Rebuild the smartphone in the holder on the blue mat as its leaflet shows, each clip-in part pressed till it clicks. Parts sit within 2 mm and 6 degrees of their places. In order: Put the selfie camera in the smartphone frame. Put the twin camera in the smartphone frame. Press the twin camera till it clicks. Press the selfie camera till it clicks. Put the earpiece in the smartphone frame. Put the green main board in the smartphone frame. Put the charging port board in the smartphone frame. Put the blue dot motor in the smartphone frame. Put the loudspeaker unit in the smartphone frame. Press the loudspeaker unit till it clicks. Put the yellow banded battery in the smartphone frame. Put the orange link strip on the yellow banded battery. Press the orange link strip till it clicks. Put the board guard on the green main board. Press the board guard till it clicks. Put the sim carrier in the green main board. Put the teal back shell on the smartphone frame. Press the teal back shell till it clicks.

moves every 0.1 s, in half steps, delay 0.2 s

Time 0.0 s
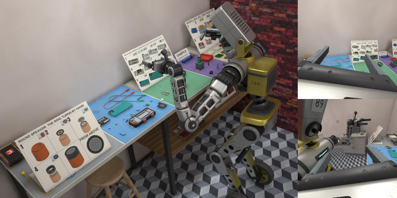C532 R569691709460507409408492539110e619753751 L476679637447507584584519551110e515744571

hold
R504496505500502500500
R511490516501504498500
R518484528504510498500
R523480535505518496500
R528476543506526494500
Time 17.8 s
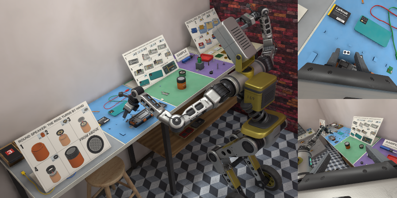C532 R615691751407534484483500599110e680743756 L423769641455586523546500589046e499753587

hold
L499502502
hold
hold
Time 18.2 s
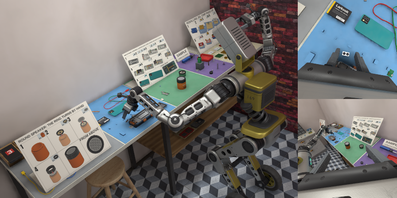C532 R615691751407534484483500599110e680743756 L423771641455587523545500589046e498754588

L500502500500500500488
L498512499
L497524501
L496528502
L495528501
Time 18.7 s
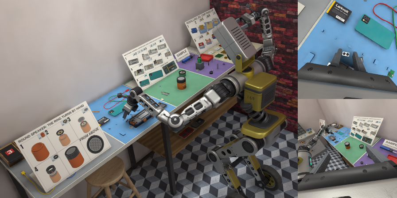C532 R615691751407534484483500599110e680743756 L422772641455587523545500589034e499755588

L495524501
L497522501
L500514500
L500506500
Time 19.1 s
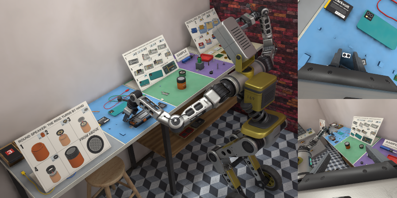C532 R615691751407534484483500599110e680743756 L421778642455587523545500589034e499756588

L500502500
L500500500500498500488
hold
hold
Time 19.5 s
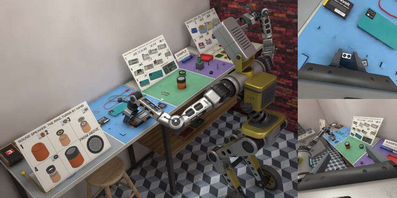C532 R615691751407534484483500599110e680743756 L421780642455587523545500589034e499757588

hold
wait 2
L500482500
L500466500500502500500
L503464499500504500500
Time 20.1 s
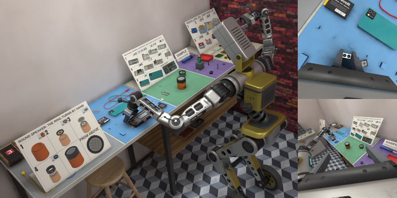C532 R615691751407534484483500599110e680743756 L421779642455587522544500590026e499756588

L507472497500506500500
L513476494500516500500e501492491
L520478491500524500500e506494483
L525482485500526500500
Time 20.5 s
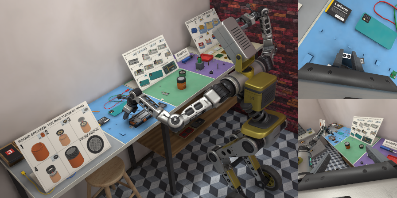C532 R615691751407534484483500599110e680743756 L422773642456586524547500588026e498754588

L529488483500528500500
L527494486500524500500
L521498489500520500500
L513504494501512498500
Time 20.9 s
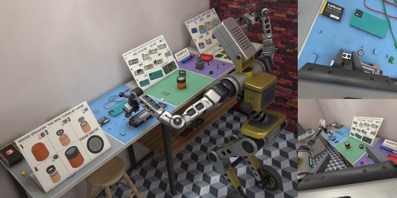C532 R615691751407534484483500599110e680743756 L428768638461586533565500576026e502752581

L508510495
L504508498498502499500
hold
L500500500500500500500
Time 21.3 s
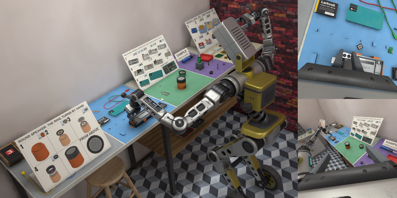C532 R615691751407534484483500599110e680743756 L431770637464586536570500571026e503753579

hold
hold
L500504500
L500510500
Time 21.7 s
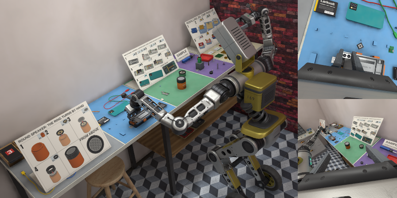C532 R615691751407534484483500599110e680743756 L431770637465587535571500571026e503753579

L500510500
L500506500
L500502500
L500502500500498500510
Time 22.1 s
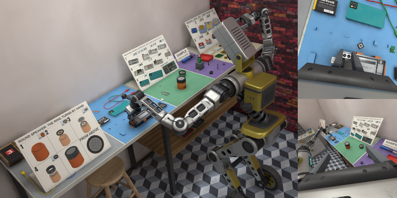C532 R615691751407534484483500599110e680743756 L431771637465587535571500571026e503755579

L500500500500498500505
L498500499500500500500
hold
L500500500
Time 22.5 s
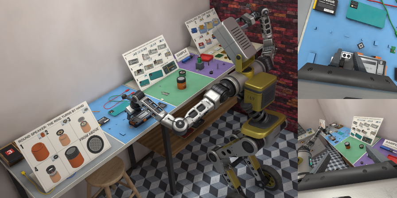C532 R615691751407534484483500599110e680743756 L431772637464587535570500571031e503755579

hold
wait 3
L500496500
L500492500500500500470
hold
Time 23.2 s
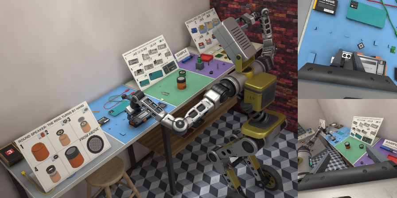C532 R615691751407534484483500599110e680743756 L431771637465587535570500571031e503754579

L500498500
hold
hold
L500504500
L500508500
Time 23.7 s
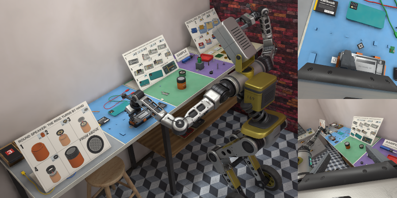C532 R615691751407534484483500599110e680743756 L431770637464587535570500571000e503754579

L500514500
L500516500
L500520500
L502526501
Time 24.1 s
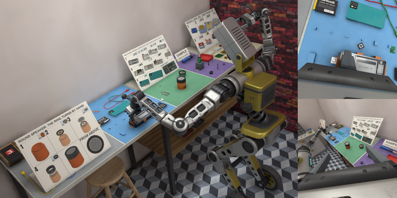C532 R615691751407533484483500599110e680743756 L431771637464586536570500571000e504755579

L502532501
L502536501
hold
hold
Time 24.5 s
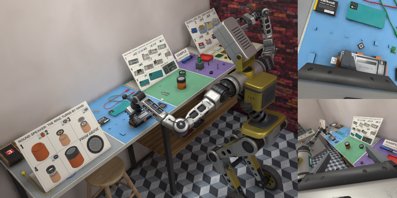C532 R615691751407533484483500599110e680743756 L431772637462585536570501571000e504756579

L502512501
L502492501
L502482497499496497500
L505478491501490503500
